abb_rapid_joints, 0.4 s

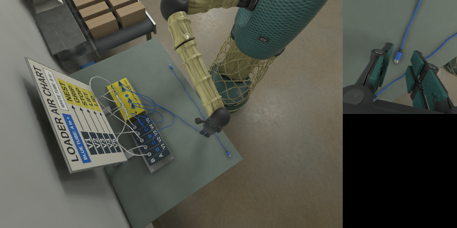R joints 110 26 58 92 108 69 149, 802 -71 901, -1 -2 -100, -100 3 1, 34. Torso joints 610. Base. Camera 1116 -164 1809, -32 -12 -94, -45 89 4
MoveAbsJ [109.9,26.2,58.3,91.7,108.2,69.0,148.9], vmax, fine, tool0;
g_MoveTo 33.9;
Set_torso [609.9];
Set_base [0.0,0.0,0.0];

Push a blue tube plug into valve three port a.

MoveAbsJ [109.1,26.6,58.0,91.8,107.7,67.8,148.9], vmax, fine, tool0;
